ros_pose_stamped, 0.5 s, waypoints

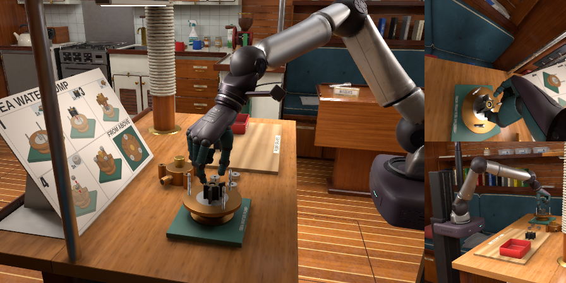R 518 334 112, 0 0 -100, 51 86 0, 21, tips 15 21 125, 15 72 125, 6 43 74, -10 40 66, -21 39 59. Base. Camera 342 964 432, 25 -90 -36, -96 -27 1
pose: {position: {x: 0.5176, y: 0.3340, z: 0.1116}, orientation: {x: 0.267, y: 0.964, z: -0.001, w: 0.001}}
gripper: {position: 0.0213}
thumb: {thumb_x: 0.0146, thumb_y: 0.0215, thumb_z: 0.1246}
index: {index_x: 0.0151, index_y: 0.0723, index_z: 0.1253}
middle: {middle_x: 0.0062, middle_y: 0.0433, middle_z: 0.0739}
ring: {ring_x: -0.0099, ring_y: 0.0404, ring_z: 0.0662}
little: {little_x: -0.0215, little_y: 0.0392, little_z: 0.0594}
base: {forward: 0.0000, left: 0.0000, turn_left: 0.000}

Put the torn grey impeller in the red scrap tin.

pose: {position: {x: 0.5168, y: 0.3344, z: 0.0845}, orientation: {x: 0.229, y: 0.974, z: 0.002, w: -0.001}}
gripper: {position: 0.0215}
thumb: {thumb_x: 0.0145, thumb_y: 0.0214, thumb_z: 0.1245}
index: {index_x: 0.0147, index_y: 0.0724, index_z: 0.1253}
middle: {middle_x: 0.0062, middle_y: 0.0433, middle_z: 0.0736}
ring: {ring_x: -0.0099, ring_y: 0.0404, ring_z: 0.0657}
little: {little_x: -0.0213, little_y: 0.0392, little_z: 0.0597}
